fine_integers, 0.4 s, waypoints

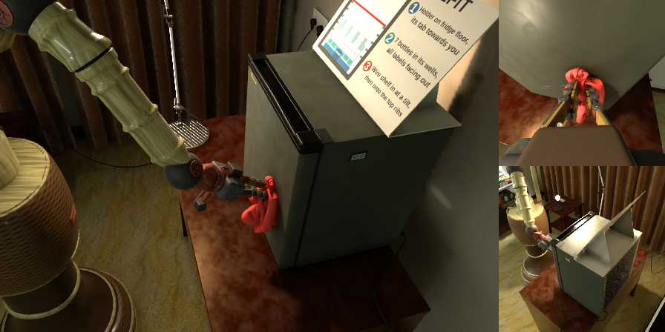R 745 -152 1011, 70 29 -65, 38 -92 0, 14. Base. Camera 561 -840 1780, 15 71 -69, 98 -17 5
74471,-15197,101139,-26606,-5300,-12321,1394,0,0,0

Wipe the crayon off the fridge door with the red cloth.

73637,-5438,100578,-26524,-5368,-12388,839,0,7,6
